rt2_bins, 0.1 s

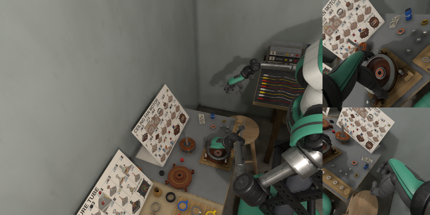R 397 -320 190, -3 16 -99, 98 18 0, 17, tips 17 24 107, 17 69 108, 6 44 75, -10 40 66, -21 39 60. L 403 13 46, 0 -4 -100, -96 26 -1, 96, tips 16 23 118, 21 -114 119, 4 -114 122, -12 -110 120, -28 -106 100. Base. Camera 238 836 1235, 37 -62 -70, -91 -39 -13

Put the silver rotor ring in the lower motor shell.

0 128 128 128 128 128 128 210 128 128 128 128 128 128 128 128 128 128 128 128 128 128 128 128 128 126 128 128 128 0 128 128 128 128 128 128 128 128 128 128 128 128 128 128 128 128 128 128
